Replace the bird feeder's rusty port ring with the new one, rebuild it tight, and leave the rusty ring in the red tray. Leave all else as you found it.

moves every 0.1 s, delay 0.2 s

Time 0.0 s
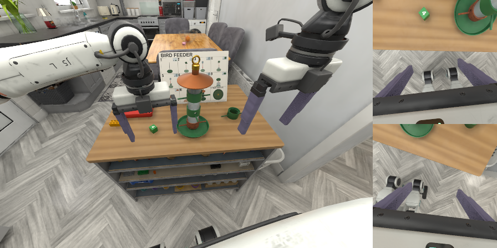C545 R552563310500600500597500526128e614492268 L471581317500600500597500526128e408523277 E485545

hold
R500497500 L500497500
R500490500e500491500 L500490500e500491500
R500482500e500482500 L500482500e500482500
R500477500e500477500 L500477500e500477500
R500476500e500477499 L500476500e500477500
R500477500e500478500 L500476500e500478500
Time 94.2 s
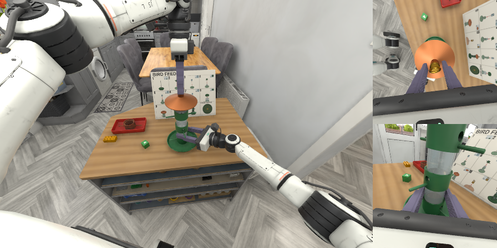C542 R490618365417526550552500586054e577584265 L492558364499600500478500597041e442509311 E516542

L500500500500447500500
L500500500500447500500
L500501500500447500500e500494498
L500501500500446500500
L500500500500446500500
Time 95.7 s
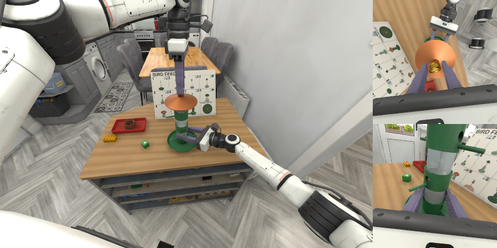C542 R490618365417525550552500586054e577584265 L492558364500600500511500401035e443503309 E516542

L500500500500484500500
L500500500500495500500
L500500500500503500500
L500500500500523500500
L500500500500543500500
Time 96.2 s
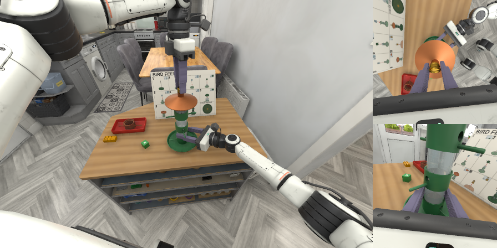C542 R490618365417526550552500586054e577584265 L492558364500600500541500409031e443502308 E516542

L500500500500552500500
L500500500500554500500
L500500500500554500500
L500500500500554500500
L500500500500554500500
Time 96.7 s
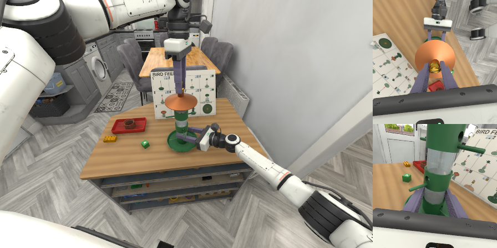C542 R490618365417526550552500586054e577584265 L492558364500600500452500412031e442505309 E516542

L500500500500554500500
L500500500500554500500
L500500500500554500500e499501500
L500500500500554500500
L500500500500554500500
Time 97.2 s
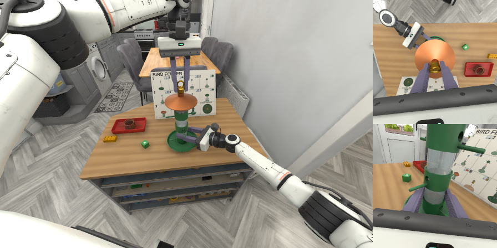C542 R490618365417526550552500586054e577584265 L492558364500600500400500495031e442506310 E516542

L500500500500554500500
L500500500500554500500
L500500500500554500500
L500500500500554500500
L500500500500554500500
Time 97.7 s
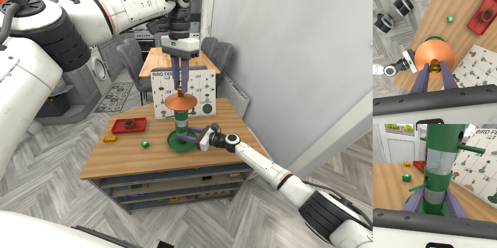C542 R490618365417526550552500586054e577584265 L492558364500600500444500583031e442508311 E516542

L500500500500555500500
L500500500500555500500
L500500500500554500500
L500500500500554500500
L500500500500554500500e501499500
